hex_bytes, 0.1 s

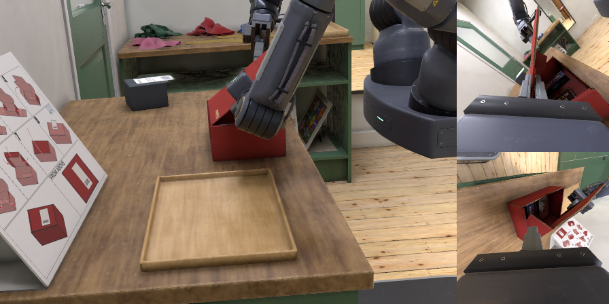R 55 258 1449, -17 68 -71, 3 -72 -70, 0. L 26 268 1210, -5 1 100, 60 80 2, 8. Base. Camera 407, -2 31 95, 100 6 0

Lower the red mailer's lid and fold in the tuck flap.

7EF8BE764842715803FFF800800800800800800FF6800800800
